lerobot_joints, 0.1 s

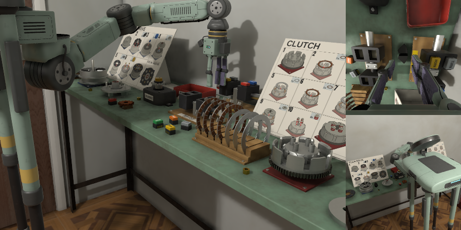R joints -27 113 87 85 67 95 -153, 742 -176 109, -1 0 -100, 100 5 -1, 41. Torso joints 590. Base. Camera -61 -1011 356, 57 76 -31, 81 -59 1
{"j1.pos": -26.8, "j2.pos": 112.9, "j3.pos": 86.7, "j4.pos": 85.2, "j5.pos": 66.9, "j6.pos": 95.1, "j7.pos": -153.0, "grip.pos": 34, "t1.pos": 590.0, "forward.pos": 0.0, "left.pos": 0.0, "turn_left.pos": 0.0}

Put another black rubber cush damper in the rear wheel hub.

{"j1.pos": -27.2, "j2.pos": 112.3, "j3.pos": 87.1, "j4.pos": 86.1, "j5.pos": 67.6, "j6.pos": 94.1, "j7.pos": -153.2, "grip.pos": 34, "t1.pos": 590.2, "forward.pos": -0.1, "left.pos": -0.2, "turn_left.pos": 0.0}
